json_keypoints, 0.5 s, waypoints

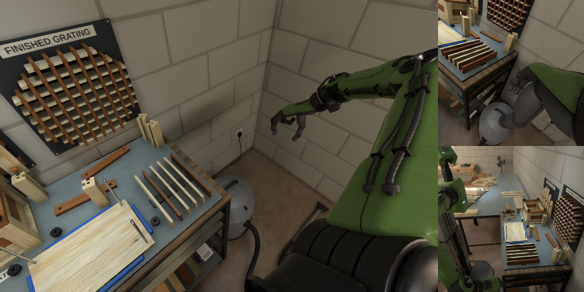R 418 -545 1071, -9 23 -97, 90 43 2, 55, tips 15 12 124, 23 81 125, 6 82 125, -10 40 66. Base. Head -35 47. Camera 115 -46 1582, 56 -39 -73, -58 -82 0
{"arm": {"points": [429.3, -573.0, 1187.4, 384.4, -561.0, 1070.7, 452.0, -529.2, 1071.8], "thumb": [15.2, 11.9, 124.2], "index": [23.4, 81.3, 125.4], "middle": [6.0, 81.9, 124.9], "ring": [-10.0, 40.4, 66.2]}, "base": [0.0, 0.0, 0.000], "head": [-0.614, 0.819]}

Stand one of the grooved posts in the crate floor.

{"arm": {"points": [429.4, -571.5, 1188.1, 384.6, -559.7, 1071.2, 452.1, -528.1, 1072.3], "thumb": [15.3, 11.6, 124.3], "index": [23.4, 81.5, 125.4], "middle": [6.5, 82.0, 125.0], "ring": [-10.0, 40.4, 66.5]}, "base": [0.0, 0.0, 0.113], "head": [-0.603, 0.821]}
